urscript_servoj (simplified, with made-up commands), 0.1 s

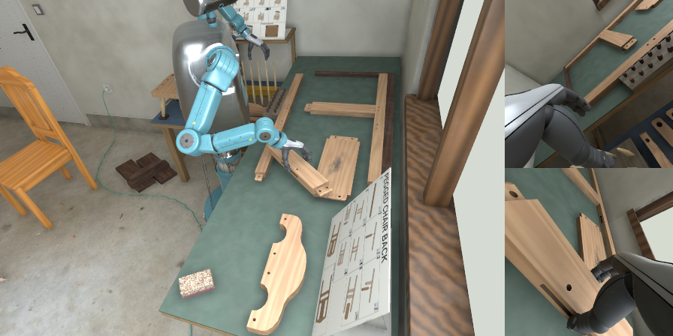R joints -40 26 47 131 55 -64 -35, 258 -474 71, 7 -25 -97, 96 29 -1, 62, tips 15 9 124, 21 86 126, 4 86 125. L joints 15 129 -55 137 55 3 36, 291 398 169, 0 0 -100, -91 42 0, 80, tips 15 0 124, 21 -95 125, 4 -95 125. Torso joints 340. Base. Camera 13 -1390 896, 6 76 -65, 97 -18 -13
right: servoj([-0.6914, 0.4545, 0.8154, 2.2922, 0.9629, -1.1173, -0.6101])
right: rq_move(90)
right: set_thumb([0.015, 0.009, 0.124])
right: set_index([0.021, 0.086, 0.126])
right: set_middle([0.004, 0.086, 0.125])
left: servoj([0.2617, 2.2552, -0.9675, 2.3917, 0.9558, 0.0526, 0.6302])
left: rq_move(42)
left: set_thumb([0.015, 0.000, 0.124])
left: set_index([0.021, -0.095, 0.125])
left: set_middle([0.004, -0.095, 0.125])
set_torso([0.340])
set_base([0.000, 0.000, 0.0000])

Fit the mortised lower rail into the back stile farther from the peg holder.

right: servoj([-0.5869, 0.5101, 0.6635, 2.3219, 0.8944, -1.1563, -0.5684])
right: rq_move(128)
right: set_thumb([0.018, 0.052, 0.113])
right: set_index([0.020, 0.056, 0.120])
right: set_middle([0.005, 0.069, 0.122])
left: servoj([0.2639, 2.2482, -0.9701, 2.3898, 0.9545, 0.0485, 0.6278])
left: rq_move(44)
left: set_middle([0.004, -0.094, 0.125])
set_torso([0.341])
set_base([0.000, 0.000, -0.0001])
